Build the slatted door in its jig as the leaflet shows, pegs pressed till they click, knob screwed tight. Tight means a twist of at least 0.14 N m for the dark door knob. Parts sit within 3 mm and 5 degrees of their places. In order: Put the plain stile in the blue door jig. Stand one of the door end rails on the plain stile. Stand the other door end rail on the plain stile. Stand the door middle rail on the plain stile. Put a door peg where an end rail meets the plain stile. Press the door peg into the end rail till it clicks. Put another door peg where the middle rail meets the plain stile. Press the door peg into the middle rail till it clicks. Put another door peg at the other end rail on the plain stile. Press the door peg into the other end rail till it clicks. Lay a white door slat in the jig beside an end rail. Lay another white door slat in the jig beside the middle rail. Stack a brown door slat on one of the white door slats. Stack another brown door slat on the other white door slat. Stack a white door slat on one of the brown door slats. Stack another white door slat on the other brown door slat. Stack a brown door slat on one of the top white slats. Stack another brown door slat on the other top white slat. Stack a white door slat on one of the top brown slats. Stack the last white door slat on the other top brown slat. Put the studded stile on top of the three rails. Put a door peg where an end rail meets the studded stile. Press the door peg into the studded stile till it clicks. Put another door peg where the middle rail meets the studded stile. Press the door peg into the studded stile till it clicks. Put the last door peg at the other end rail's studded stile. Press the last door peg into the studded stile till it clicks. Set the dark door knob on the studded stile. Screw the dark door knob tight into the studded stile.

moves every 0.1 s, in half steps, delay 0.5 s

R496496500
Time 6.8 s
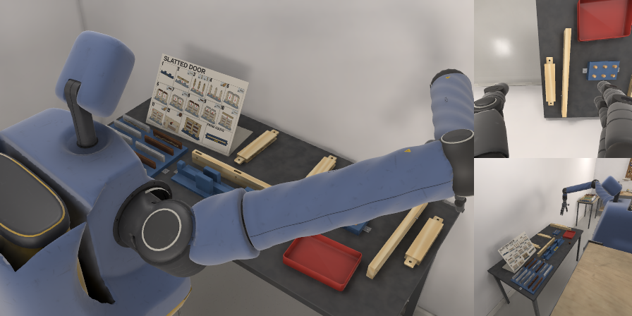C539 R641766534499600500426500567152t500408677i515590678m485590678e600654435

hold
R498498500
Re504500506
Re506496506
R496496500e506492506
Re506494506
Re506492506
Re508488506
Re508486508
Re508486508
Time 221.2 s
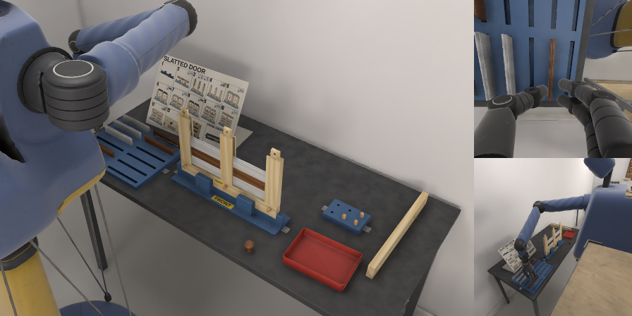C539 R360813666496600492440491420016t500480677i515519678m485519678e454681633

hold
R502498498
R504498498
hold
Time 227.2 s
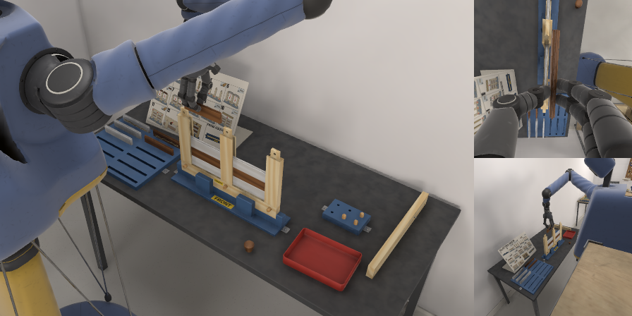C539 R468744612496600493440492420005t500486676i515513678m485514678e538619542

R492496502
hold
hold
R496498498
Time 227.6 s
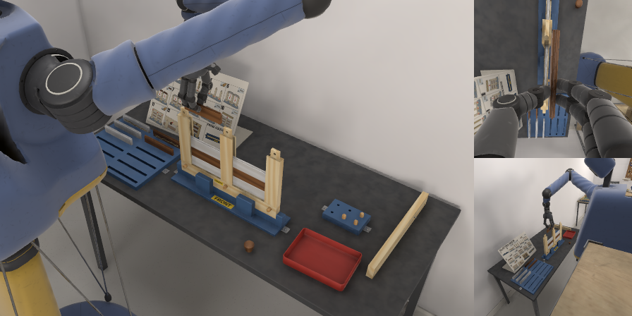C539 R468743612496600493440493420005t500486676i515513678m485514678e538619542

hold
R500502504
R508508514496502498500
R512520518494504496500
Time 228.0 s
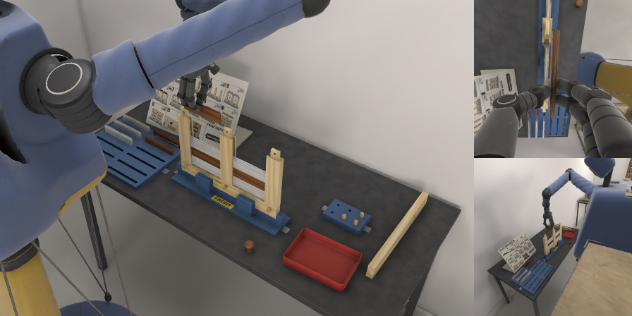C539 R467743612497600493440493420005t500486676i515513678m485514678e538619543

R508532514494502494500
R502538508494502494500
R496534502t500513494m500489495
R496528500498500496500
R496518500
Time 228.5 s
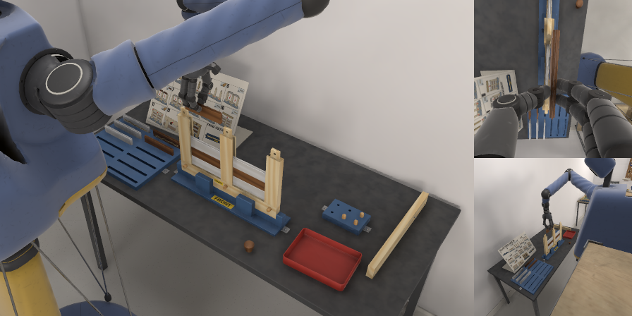C539 R469745614497600492439492421005t500486676i515513678m485513678e537619544

R496510500e500508506
R494508502e502506502
R494508502502500502500e506508494
R496508500506500506500
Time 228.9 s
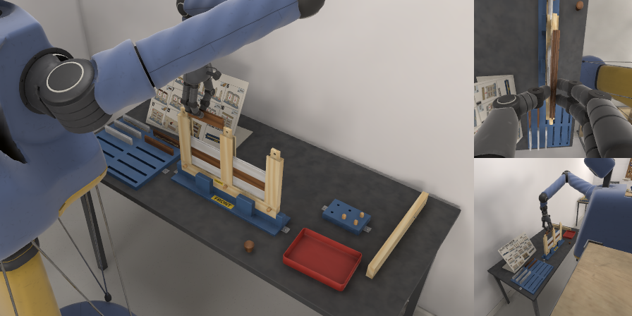C539 R470753615500599488438491422005t500486676i515513678m485513677e536624552

R500506496506500506500
R500502496504500504500
hold
hold
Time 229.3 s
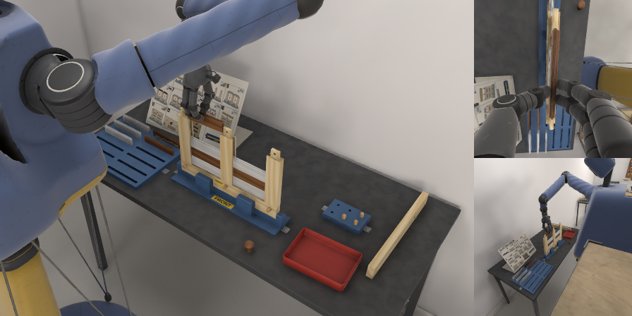C539 R469756616500599488438491422005t500486676i515513678m485513677e536625554

hold
R498518498502500502500
R500540496
R502560496
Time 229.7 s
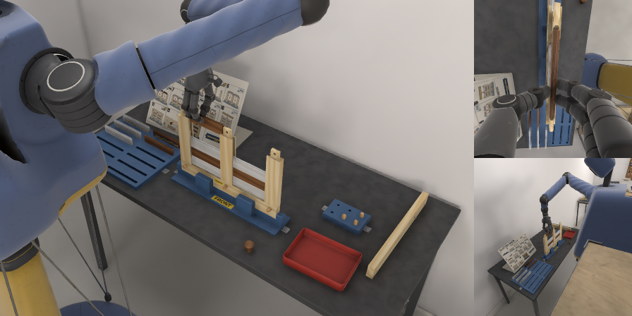C539 R470757615497600491439491421005t500486676i515513678m485513677e538627550

R498564500e506544512
R496554500e504536510
R496536500
R496522498
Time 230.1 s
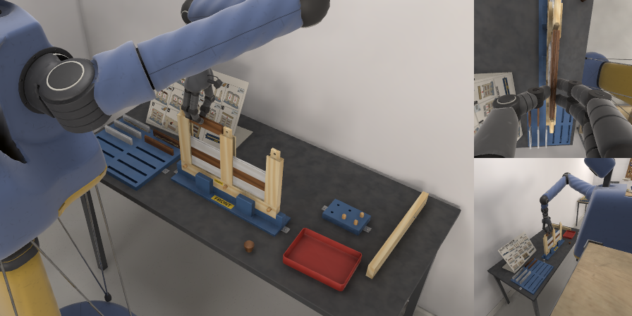C539 R470761615496600492439491421005t500486676i515513678m485513677e539631549

R496516498
R498508500
hold
hold
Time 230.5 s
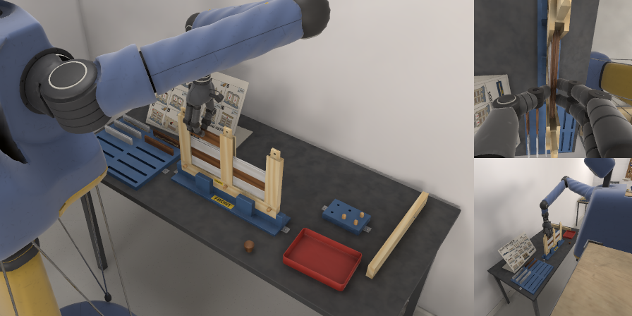C539 R470773615496600491439491421005t500486676i515513678m485513677e539638553

hold
Rt500507498i500494498m500495498
Rt500499500i500499500m500499500
Rt500498500i500501500m500501500
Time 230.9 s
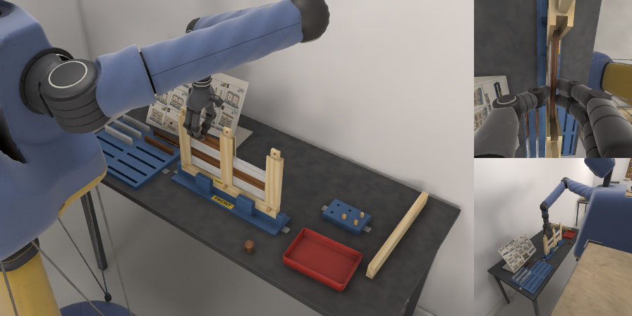C539 R470775615496600492439491421004t500486676i515513678m485513677e539640553

Rt500497500i500503500m500503500
Rt500497500i500504500m500504500
Ri500504500m500504500
Rt500498500i500504500m500502500
Rt500498500i500502500m500501500
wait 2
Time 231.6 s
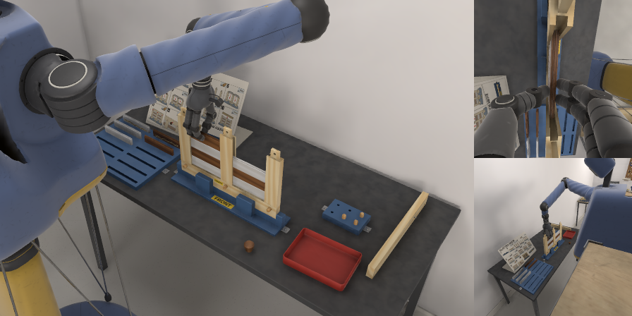C539 R470775615496600492439491421011t500482677i515516678m485516678e539640553

R496484500
R496462500
R496428500e500456478
R498398498e496436470
R496386498e494430468
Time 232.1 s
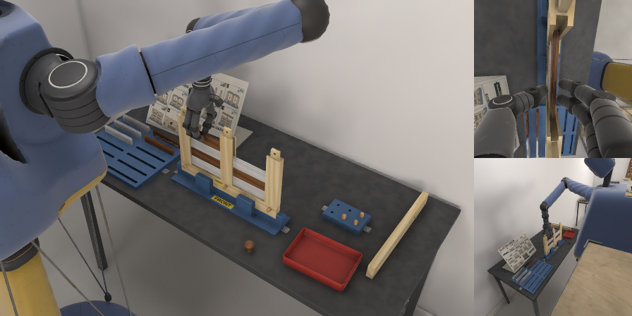C539 R470775615496600492439491421016t500480677i515519678m485518678e539640553

R494394500e494438470
R482416510e488450492
R460438526498502502500e480466522
R432462546e468478562
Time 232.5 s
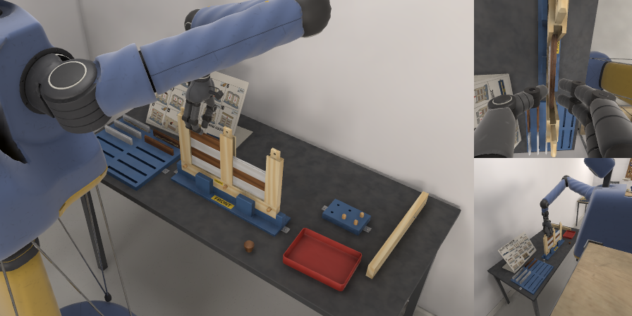C539 R470762615496600492439492421016t500480677i515519678m485518678e539631549

R408484564e456492594
R398510572498502500500e448508612
R400532574e448528612
R410554570500502502500e450544606
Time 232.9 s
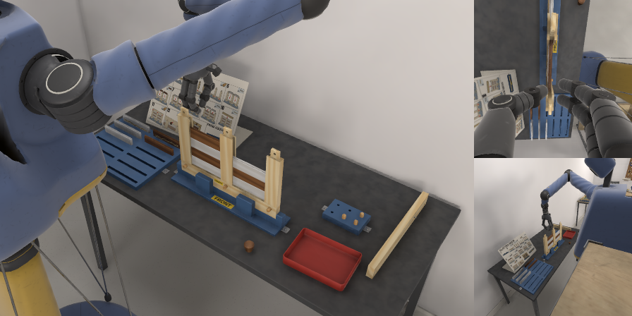C539 R468746616496600493439492421016t500480677i515519678m485518678e537621546

R422572568
R436586566
R446596564
R452602560504498500500e462580570
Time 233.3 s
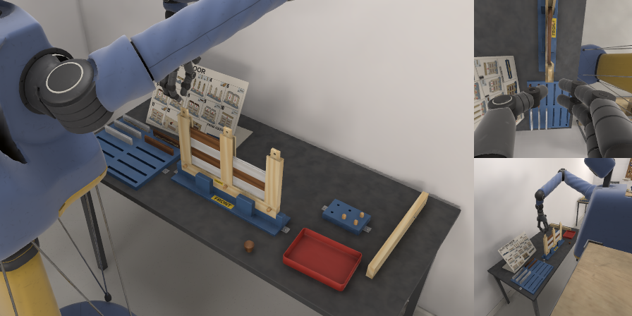C539 R450744629496599491437490423016t500480677i515519678m485518678e528618564

R458606558e460578564
R462608556504498500500e460582558
R464610556504498500500e458584554
R464610556e454582552
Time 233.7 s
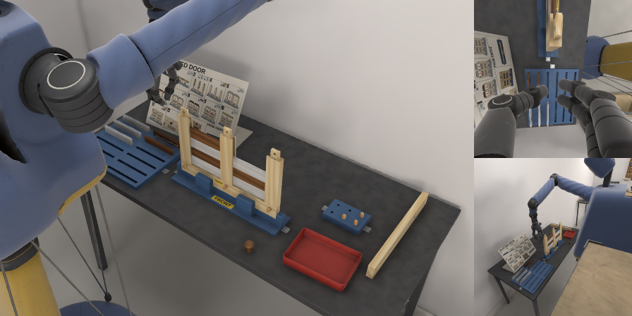C539 R433763645495599490437489423016t500480677i515519678m485518678e514633591

R466610556506498500500
R470604548
R478594532
R488572518
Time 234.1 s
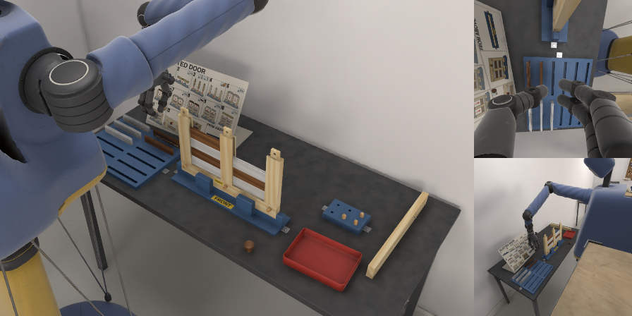C539 R425785657494599491439489422016t500480677i515519678m485518678e504649605

R498550508
R500530500
hold
hold
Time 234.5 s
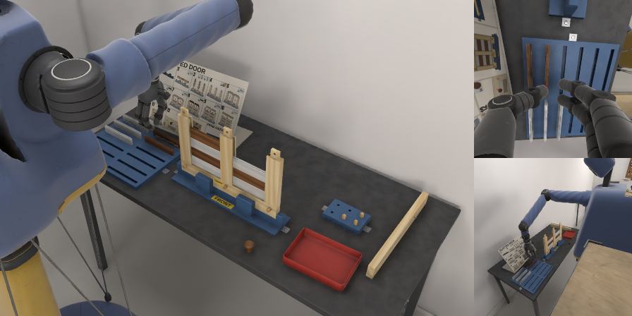C539 R418807667494599492439490421016t500480677i515519678m485518678e494665613

R498498500
hold
hold
hold
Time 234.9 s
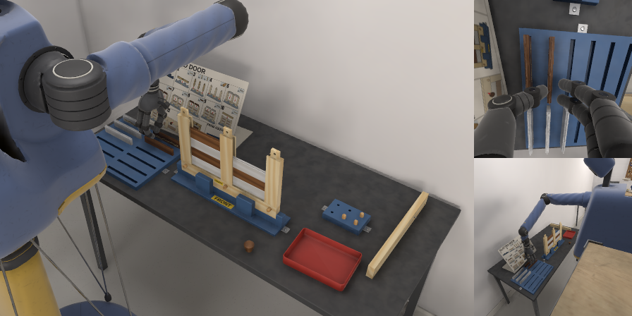C539 R418814668494600493439491421016t500480677i515519678m485518678e493671614

R500498498
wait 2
R498498500
hold
R498502500
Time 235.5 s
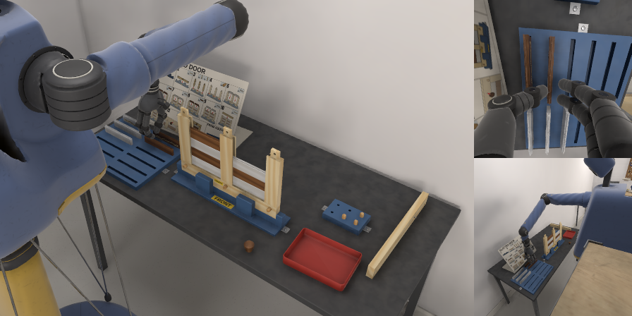C539 R418814668494600493439491421016t500480677i515519678m485518678e493671614

R498514502500498498500
R498530504e482516512
R496540504e482526512
R498540504
R498532500
R500520500500500500500t500505500i500495500m500497501
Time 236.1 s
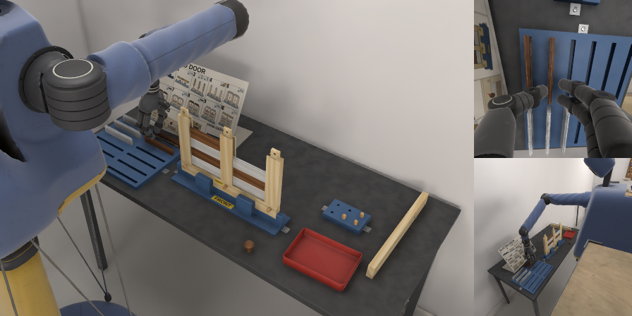C539 R418815668494600493439491421016t500480677i515519678m485518678e493672614

R498512498i500494500m500496501
Rt500505500m500495500
Rt500505500i500494500m500494500
Rt500501500i500499500m500494500
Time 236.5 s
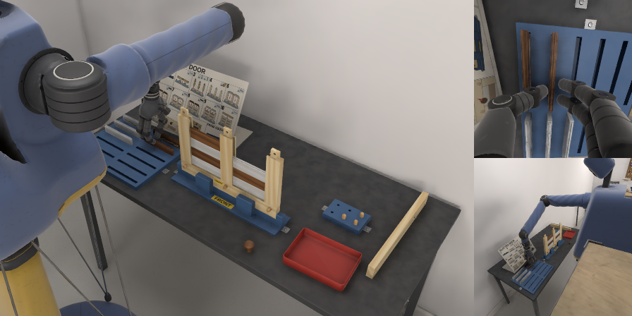C539 R418823669495600493440491421016t500480677i515519678m485518678e490676616

Rt500503499i500497499m500497499
Rt500509496i500493497m500494497
R498500500t500515493i500489495m500491495
Rt500516493i500488495m500489495
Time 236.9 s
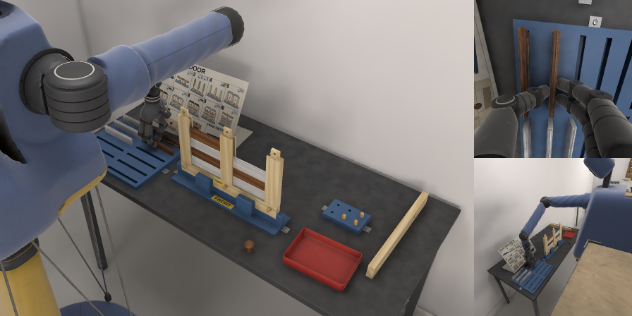C539 R418825669495600493440491421008t500484677i515514679m485515679e490678616

Ri500488495
hold
hold
R498472500
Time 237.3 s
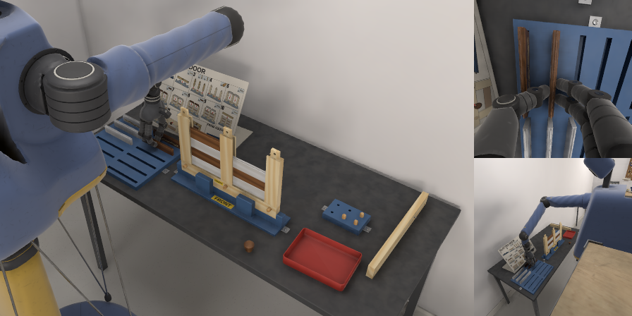C539 R418825669495600493440491421006t500485677i515513679m485513678e490678616

R498444500
R498414496
R498400488e518432492
R498390464498502500500
R500390438498504500500
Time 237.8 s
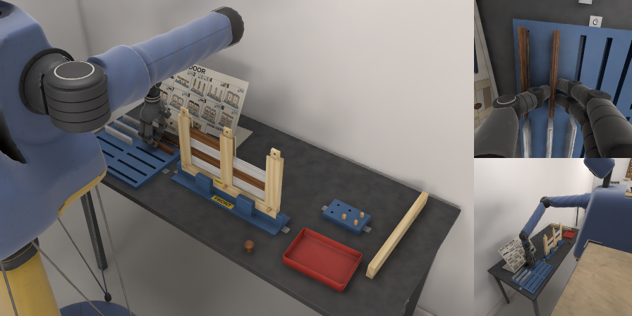C539 R418825669495600493440491421005t500486676i515513678m485513678e490678616

R506400416498504500500
R510404408498504500500e550434452
R512408404
R516408404496502500500
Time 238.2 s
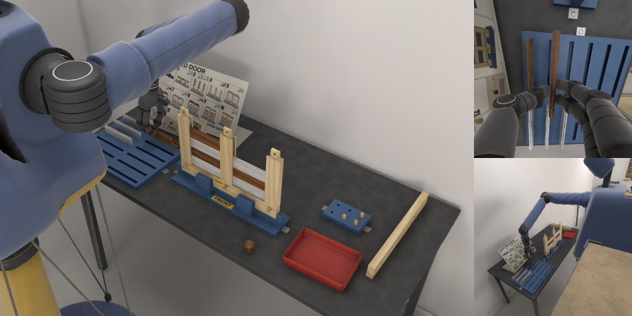C539 R418804666495600493440492421005t500486676i515513678m485513678e495663613

R522408406
R528408410498500498500e550432432
R538410412498498498500e552430422
R548410416e554432410
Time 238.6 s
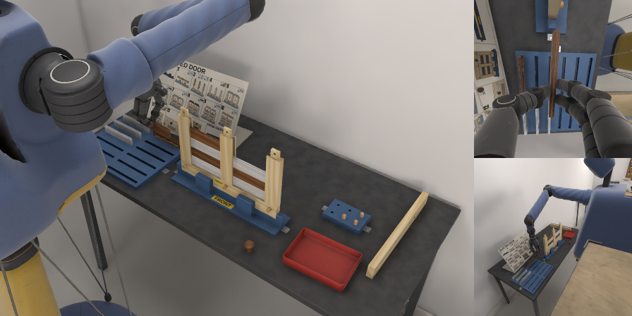C539 R421784648495600494437492422005t500486676i515513678m485513678e507649602

R560418418498498500500e556436396
R574426422498496498500e562446384
R588438426e564460372
R598448432e562472364
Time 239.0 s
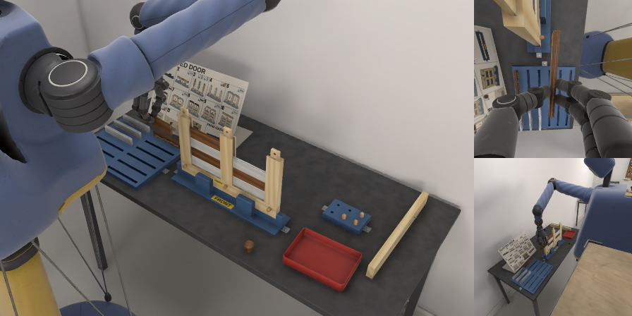C539 R428766629496600494437493422005t500486676i515513678m485513678e517634588

R606458436498498500500e558480354
R612464440e552488350
R614466442e544494350
R614468446e536500356
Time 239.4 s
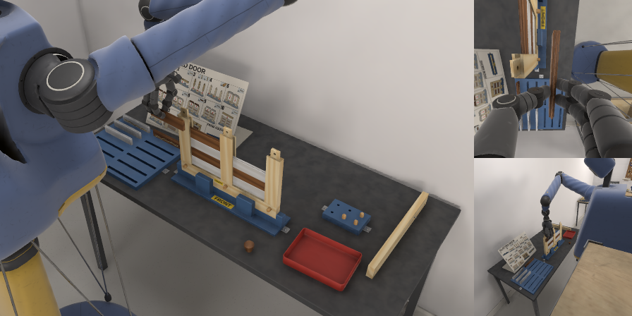C539 R440752615497600495439494421005t500486676i515513678m485513678e526625571

R614468446e528506358
R614470446e518508366
R614474448e512516376
R608484452498500498500e508516392
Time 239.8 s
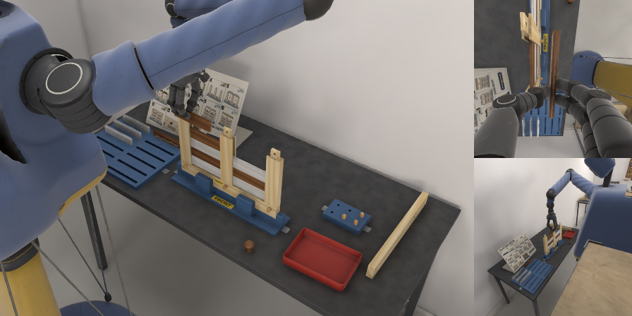C539 R463743602496600495440493421005t500486676i515513678m485513678e538620541

R586506460e500504424
R560526472e496496458
R530534486e500506484
R510530496e504516498
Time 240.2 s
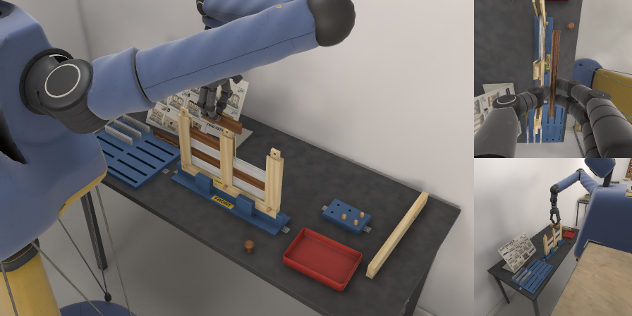C539 R490737590496600495440493421005t500486676i515513678m485513678e545621505

R500518498e504516500
hold
hold
hold
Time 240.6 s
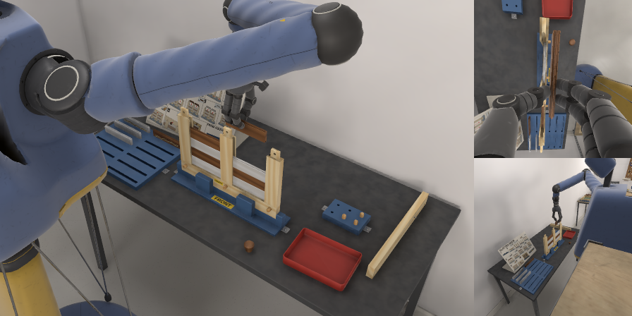C539 R504741583496600494440492421005t500486676i515513678m485513678e545621494

hold
hold
R496496502
R494496502
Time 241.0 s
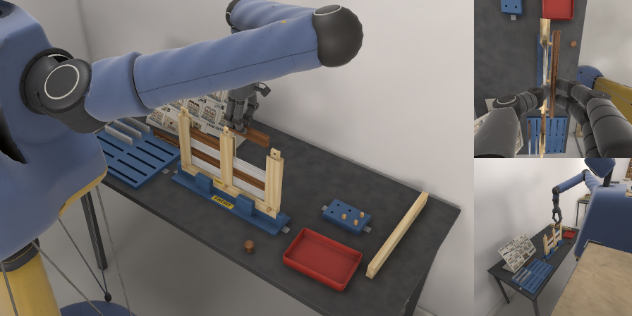C539 R505744583496600494440493421005t500486676i515513678m485513678e546622494

hold
hold
hold
R506502512496500498500
R514512524
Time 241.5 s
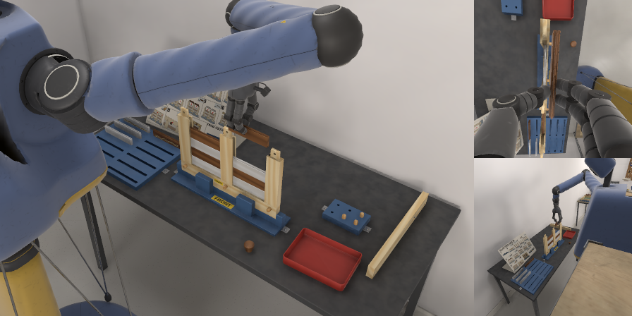C539 R504743583496600494440493421005t500486676i515513678m485513678e546622495

R512524524494498496500
R504534512
R498536504496500494500
R496532500
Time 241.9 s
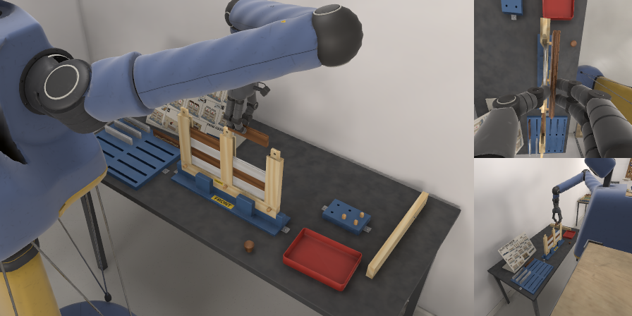C539 R505744584497600493440492421005t500486676i515513678m485513678e546622496

R496522500
R496514498
R494510500e500504504
R494508502
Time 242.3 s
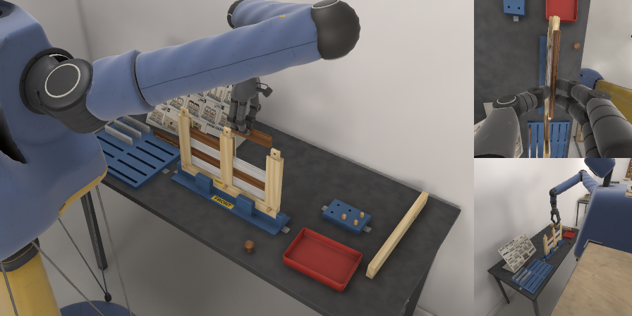C539 R507751588499599489440491421005t500486676i515513678m485513678e546624505

R496506502504500502500
R498506498506500506500
R500502496506500506500
hold
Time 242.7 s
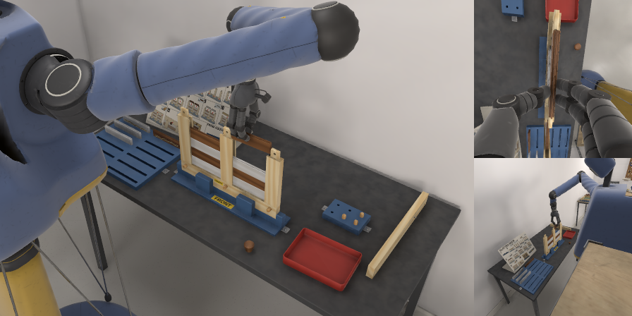C539 R507755587500599489440491421005t500486676i515513678m485513678e547626507

hold
hold
R498518500500500502500
R498540498
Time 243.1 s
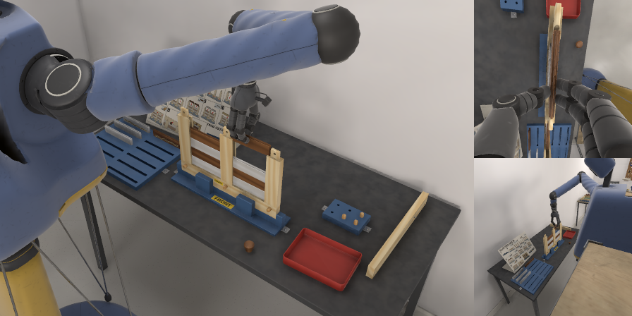C539 R507757587497600492440492420005t500486676i515513678m485513678e547628503

R500560496
R500564500502500500500e508536510
R496552500
R496534500
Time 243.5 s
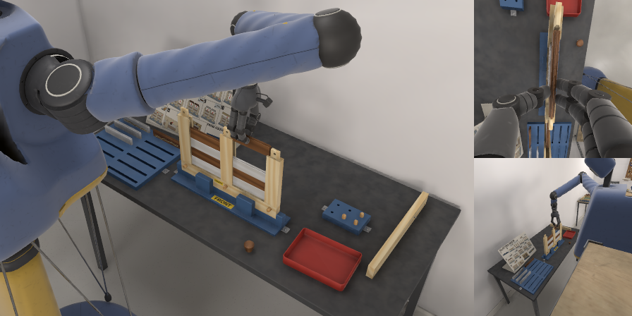C539 R507758588496600492440492420005t500486676i515513678m485513678e548629503

R496522498
R498516500e504528496
R496508500e504526494
hold
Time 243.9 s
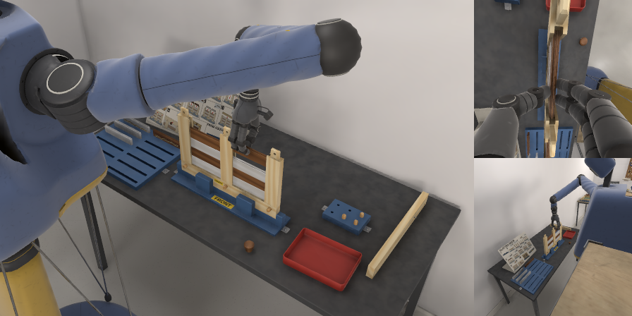C539 R507769587495600492440491420005t500486676i515513678m485513678e549634505

hold
hold
Rt500512495i500490496m500490496
R498498500t500504499i500496499m500496499
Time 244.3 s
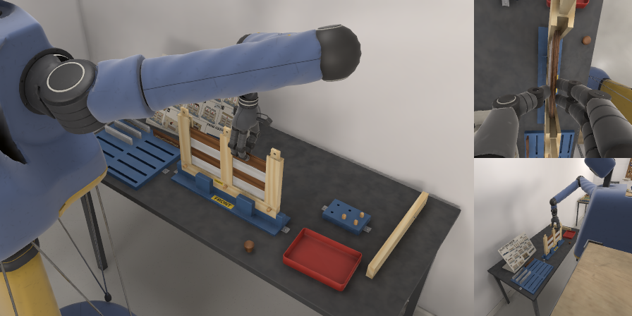C539 R507775588495600493440491420005t500486676i515513678m485513678e550638506

Rt500499500i500501500m500501500
Rt500498500i500502500m500502500
Rt500497500i500503500m500503500
Rt500496500i500504500m500504500
Rt500496500i500505500m500504500
Rt500498500i500503500
hold
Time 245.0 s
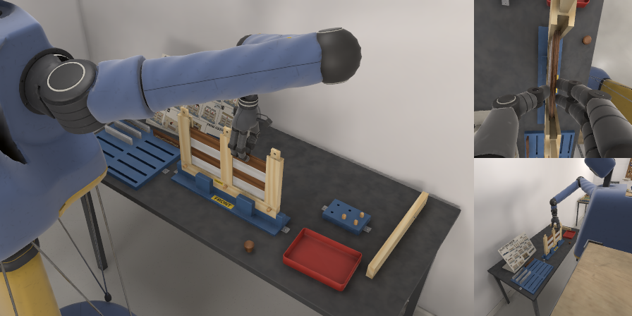C539 R507775588495600493440492420006t500485677i515513679m485513678e550640506

hold
R496494498
R496474500
R498446500
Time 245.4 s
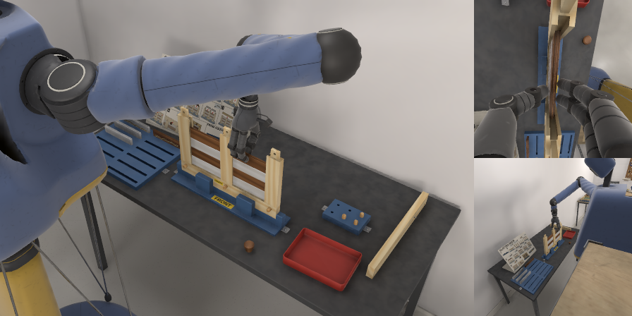C539 R507775588495600493440492420016t500480677i515518679m485518678e550640506

R498410500
R496386498e488446470
R492378502e486440474
R486388508e486446486
R462414524e488456518
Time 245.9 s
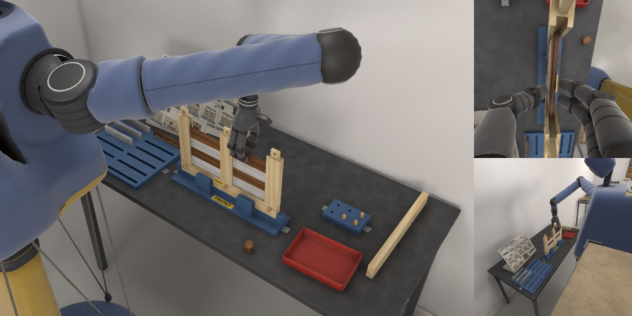C539 R507772588495600493440492420017t500480677i515519679m485519678e549637504

R434438546e488460558
R410466564e486466594
R394486574500500500500e482476614
R386502576e480486620
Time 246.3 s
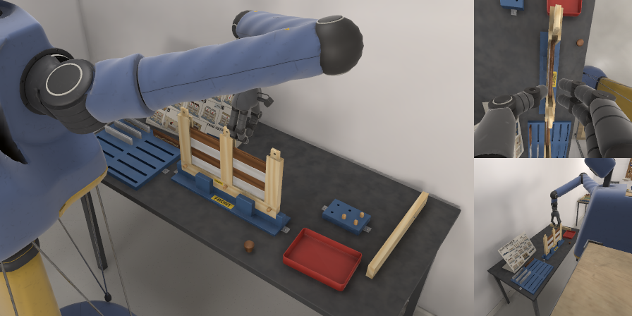C539 R507750588496600494440492420016t500480677i515519679m485519678e547626499

R386506574502502500500e474494624
R388510574e470500624
R388512576e464504624
R388514578e458508624
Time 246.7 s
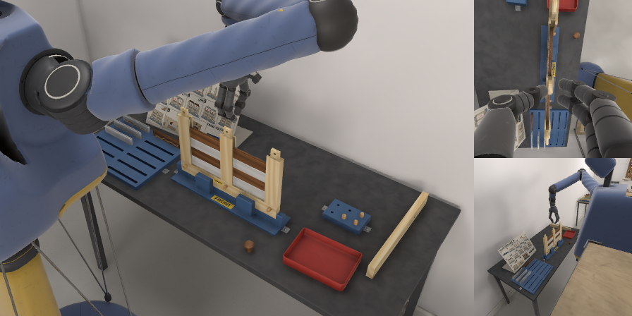C539 R495739596496600493440492420017t500480677i515519679m485519678e544619510

R390518578e452514622
R392524578e450520618
R394534574e446530616
R398544574e442538612
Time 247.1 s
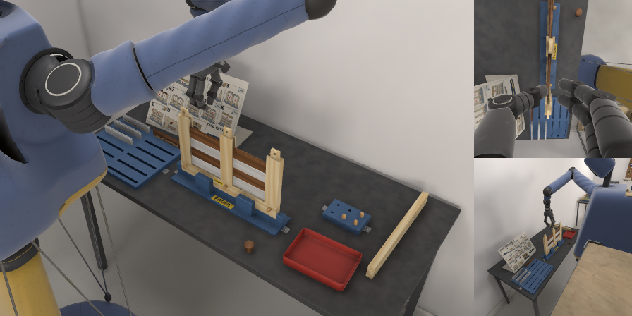C539 R470741613497600493439493421017t500480677i515519679m485519678e536616545

R402554572e438544608
R406564572e440556602
R410570570e438562596
R412576568e438564588
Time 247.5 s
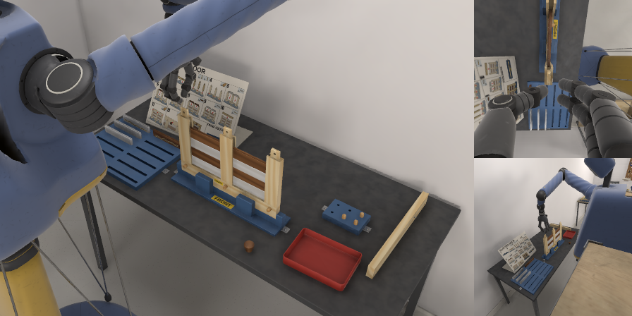C539 R448746629497600493439493421017t500480677i515519679m485519678e523619572

R414576568e432568584
R416576568502500502500e428566578
R416576570
R414574570
